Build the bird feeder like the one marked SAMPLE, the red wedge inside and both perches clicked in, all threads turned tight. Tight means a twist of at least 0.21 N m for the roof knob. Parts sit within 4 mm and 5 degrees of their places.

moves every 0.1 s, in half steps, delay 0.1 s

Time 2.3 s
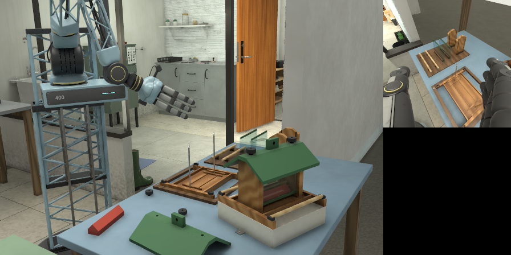C515 R487576632581548533536505407152t500408676i530590678m500590678r470590678e393433615

hold
R500496500
R500484500e500484500
R500468500e501468499
R500452500e500454500
R500444500e494446508
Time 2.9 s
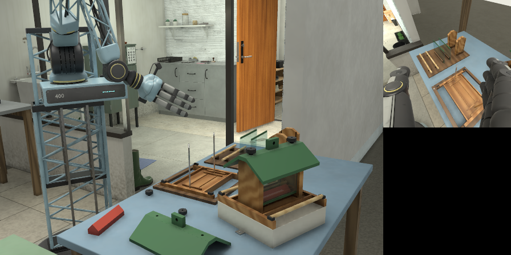C515 R487571632581548534536505407152t500408676i530590678m500590678r470590678e393427616

R500444500e496446510
R499452501e499452504
R500458500e501458499
R500458500e500458497
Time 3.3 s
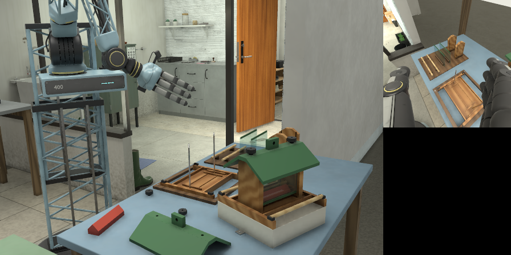C515 R487562632581548533536505407152t500408676i530590678m500590678r470590678e392419617

R500456500e501456499
R500454500e500454500
R500456500e501456499
R500464500e504462490
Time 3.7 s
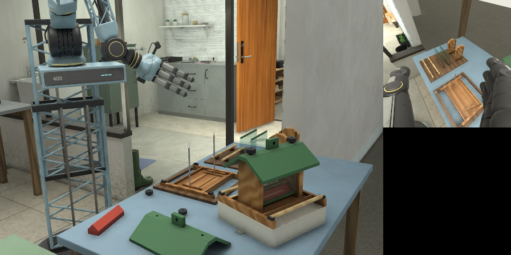C515 R487553632581548534536505407152t500408676i530590678m500590678r470590678e393411617

R499480501e506478486
hold
hold
R500498500
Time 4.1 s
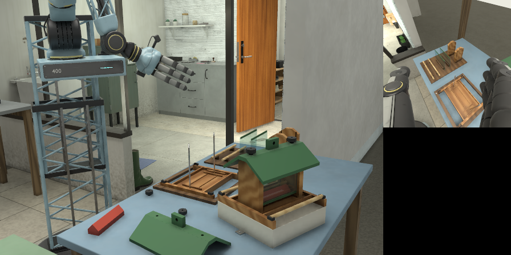C515 R487548632581548533536505407152t500408676i530590678m500590678r470590678e393406615

hold
hold
B501500501
B505500509
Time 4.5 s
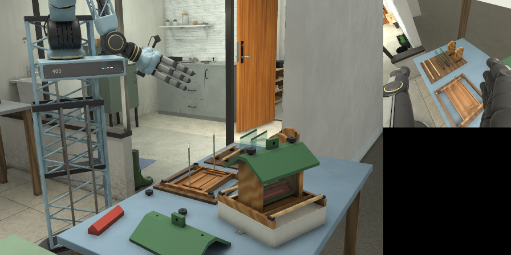C515 R488548632581548534536505407152t500408676i530590678m500590678r470590678e393406615

B512500523
B521501539
R503502500 B529501552
R503500503 B535502562
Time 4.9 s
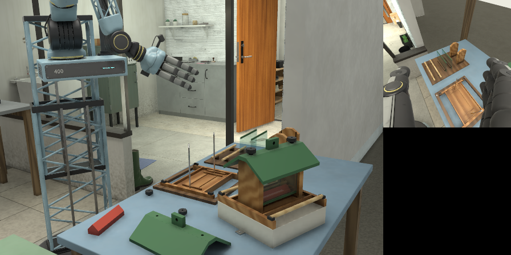C515 R492548636579548538541505409152t500408676i530590678m500590678r470590678e399406613

B539502569
B541503573
B540503570
B537502565
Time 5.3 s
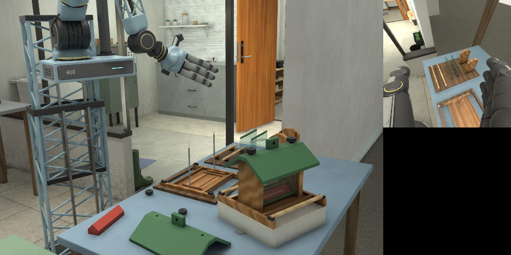C515 R511548652569548554559505420152t500408676i530590678m500590678r470590678e428405610

B532502555
B525501545
B517501531
R499500499 B508500514
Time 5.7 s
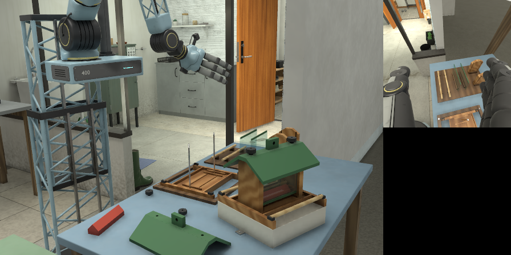C515 R521548663561548563570505428152t500408676i530590678m500590678r470590678e441405610

hold
R497498497
hold
hold
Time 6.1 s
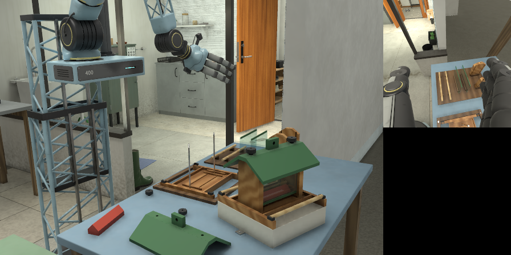C515 R522548665560548564571505430152t500408676i530590678m500590678r470590678e444406610

hold
hold
R506516514494500508500t500503500i500497500m500497500r500497500
R513538530490502518500t500506500i500494500m500494500r500494500
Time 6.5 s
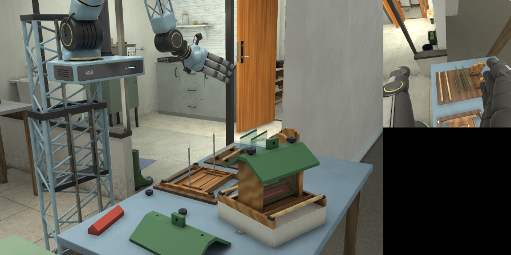C515 R523549666559549564571505430152t500408676i530589678m500589678r470589678e444405611

R519564548481504532500t500509500i500491500m500491500r500491500
R522580554476504541500t500510500i500490500m500490500r500490500
R519576548474504542500t500510499i500490499m500490499r500490499
R517564540476506538500t500508499i500490499m500490499r500490499
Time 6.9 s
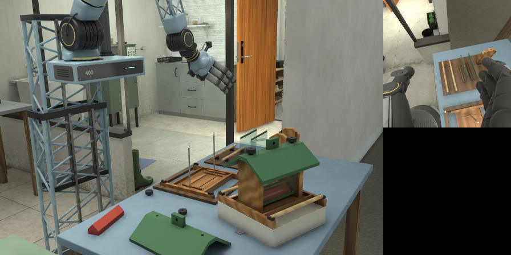C515 R527564676545571554567513427134t500420676i530577678m500577678r470577678e454408619

R513556533476506535500t500507500i500490500m500490500r500490500e538522510
R511546528479506530500t500506500i500489500m500489500r500489500e537526503
R510532518484504521500t500507500i500489500m500489500r500489500e531510534
R507520513489502514500t500508500i500488500m500488500r500488500e525492574
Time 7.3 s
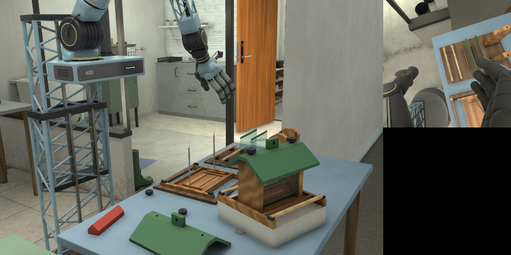C515 R529574681532585543561516423113t500428676i530564678m500564678r470564678e462412623

R503514514490502510500t500508499i500489500m500489500r500489500e519490582
R504516513490504510500t500509499i500489500m500489500r500489500e516494574
R506518509491504511500t500509500i500489500m500489500r500489500e518498569
R506518509491502511500t500510500i500488500m500488500r500488500e519500574
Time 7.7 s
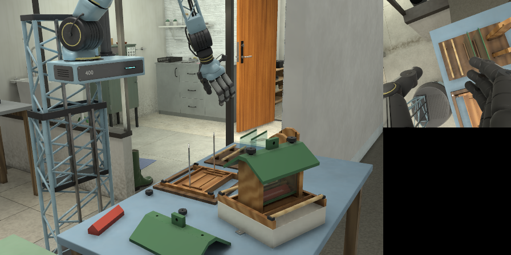C515 R530577683527589537559515421093t500436676i530552678m500552678r470552678e465411634

R506516511491502511500t500510500i500488500m500488500r500488500e518500581
R504518513491504511500t500511500i500488500m500488500r500488500e516502582
R503518511491504511500t500510500i500488500m500488500r500488500e515506581
R504518510490502510500t500511500i500488500m500488500r500488500e514508579
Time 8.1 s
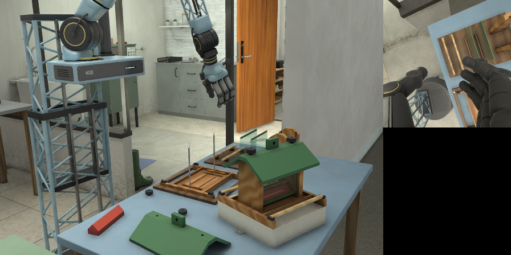C515 R531581685520593532556516419068t500447676i530538678m500538678r470538678e469411649

R507520513487502513500t500511500i500488500m500488500r500488500e515514586
R508524517487504515500t500512500i500489500m500489500r500489500
R508528517487504515500t500512500i500495500m500495500r500495500
R508530517486504514500t500512500i500496500m500496500r500496500e519530591
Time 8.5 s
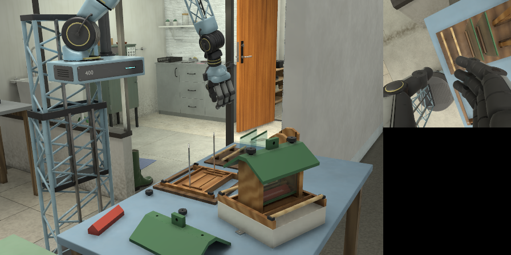C515 R532586688512596525553515417042t500459676i530524678m500524678r470524678e472414665

R508530517486504514500t500512500e516532585
R507530518484504515500t500505500i500499500m500499500r500499500e518536581
R510534521483506517500t500508498i500495499m500495499r500495499e519544585
R515552533479508521500t500502500i500499500m500499500r500499500e529566601
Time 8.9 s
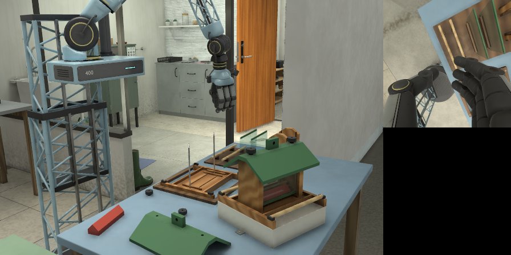C515 R533593692500599514549512414027t500471676i530522678m500522678r470522678e477422686

R518568541473508527500t500505500e537592609
R518570541474506525500t500505499i500499500m500499500r500499500e535594598
R517556531479506518500t500514495i500494498m500494498r500494498e525580577
R507532516489504508500t500501500i500501500m500501500r500501500e512548547
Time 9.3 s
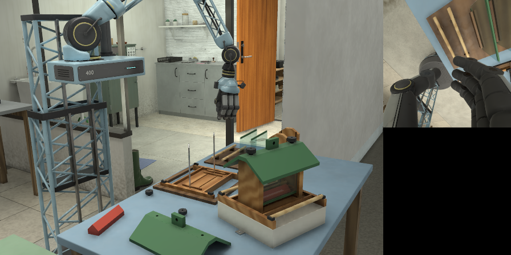C515 R536605698485599500544506410021t500476675i530520678m500520678r470520678e482436701

R501512507
hold
hold
R504514507497490494500t500499501
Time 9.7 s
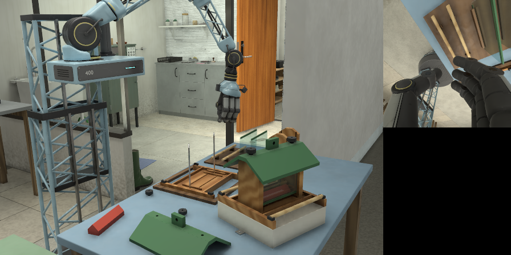C515 R537608700483598496542504410021t500477675i530521678m500521678r470521678e484442707

R508532514494478489500
R510558521492460480500
R511574523490448473500
R510582524492444469500
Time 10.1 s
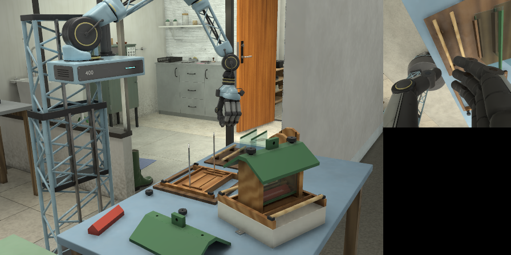C515 R539618703496599489563494422022t500476676i530521678m500521678r470521678e484448714

R508580523495446469500
R507566518496458476500
R504550510499472484500
R501526507500486492500
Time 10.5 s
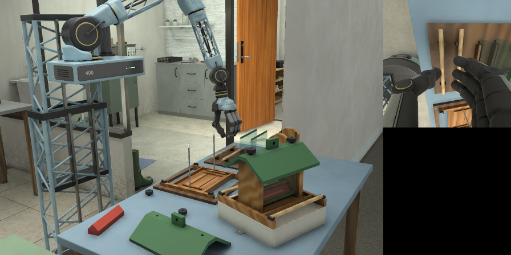C515 R541630707515598488580481443022t500476676i530521678m500521678r470521678e485454719

hold
R500500500
hold
hold
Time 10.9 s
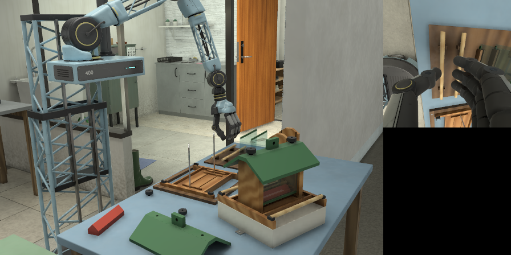C515 R541633708518598489581479446022t500476676i530521678m500521678r470521678e486457720

hold
R499498499
hold
R500498497
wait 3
R492516489
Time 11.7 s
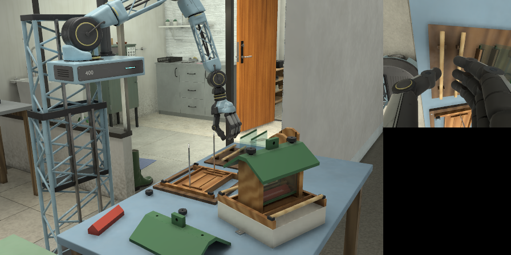C515 R541632707518598489581479446022t500476676i530521678m500521678r470521678e486457720

R485534479501498499500
R475554469
R476560470
R483558477
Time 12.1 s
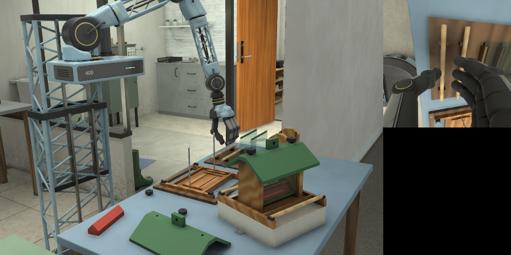C515 R539638704518598489582479446022t500476676i530521678m500521678r470521678e489460717

R494546491
R499526499
hold
hold
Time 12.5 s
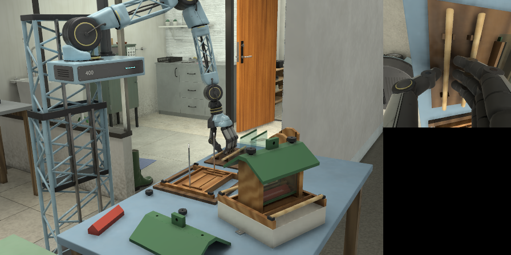C515 R537648701518598490582479446021t500477676i530521678m500521678r470521678e493468716

hold
Rt500501500i500499500m500499500r500499500
Rt500505500i500496500m500496500r500496500
hold
Ri500496500m500496500r500496500
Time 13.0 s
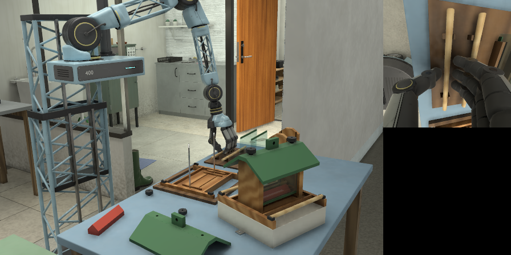C515 R536648701518598490582479446019t500478676i530520678m500520678r470520678e493468715

Rt500505500i500496500m500496500r500496500
R500500500i500496500m500496500r500496500
Rt500505500i500496500m500496500r500496500
Rt500501500i500499500m500499500r500499500
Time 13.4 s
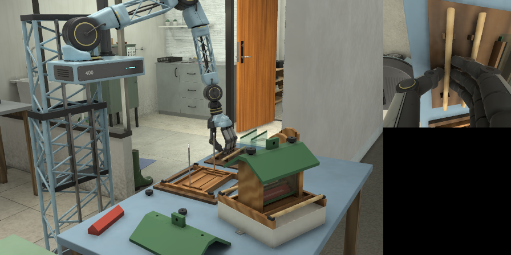C515 R537648701518598490582479446010t500483676i530516678m500516678r470516678e493468715

Rt500512495i500494498m500494498r500494498
Rt500523488i500488495m500488495r500488495
R500498500t500531482i500483492m500483492r500483492
R500488500t500529483
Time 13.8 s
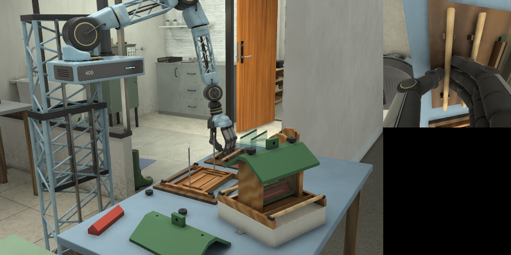C515 R537648701518598490582479446007t500485675i530515678m500515678r470515678e493468716

R500478500t500529484i500482492m500482492r500482492
R500474500
R500478500
R499486499
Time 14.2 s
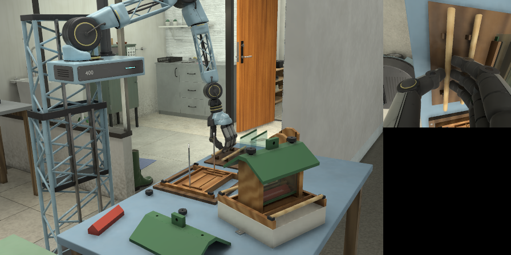C515 R537644701518598490582479446005t500486675i530514678m500514678r470514678e492464715

hold
hold
R500500500
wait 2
R493480490
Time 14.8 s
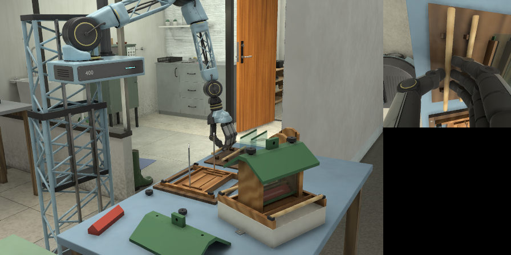C515 R537643701518598490582479446005t500486675i530514678m500514678r470514678e491464715

R483462474
R464454449
R445464425
R434478410
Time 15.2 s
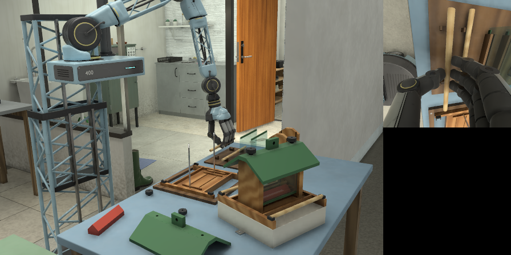C515 R533637696519598490582479446005t500486675i530514678m500514678r470514678e491457711

R433488406501500499500
R431496405
R433500403
R431504405501500501500
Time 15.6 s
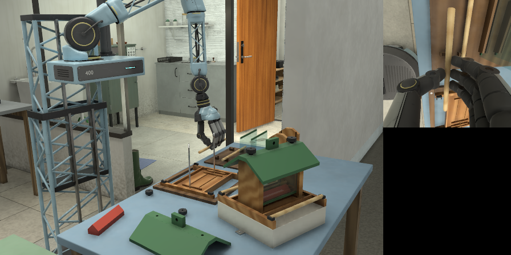C515 R520634678520598490581478446005t500486675i530514678m500514678r470514678e494451695

R430504406
R430504403e523508407
R431504405503500500500e520512407
R431506405e519516403
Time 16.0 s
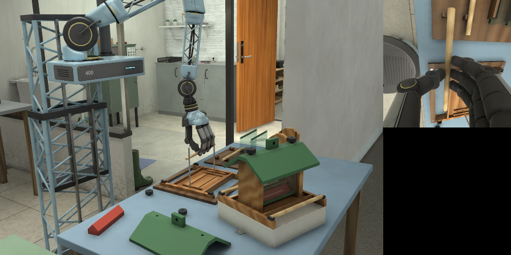C515 R505635657520598491581479446005t500486675i530514678m500514678r470514678e500452672

R431508405e516520400
R433512406t500528485
R440516416
R458526443
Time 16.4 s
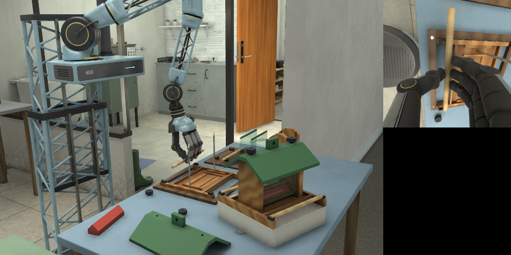C515 R492637638520598492581479446005t500486675i530514678m500514678r470514678e503457652

R478532472
R492526491
hold
hold
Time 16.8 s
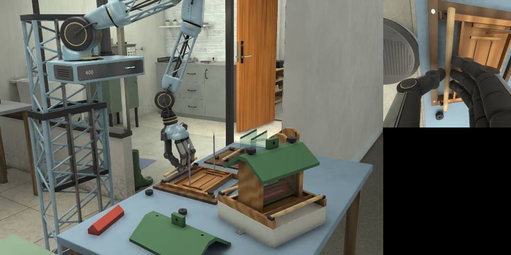C515 R487642632520598492581479446005t500486675i530514678m500514678r470514678e505463648

hold
hold
hold
hold
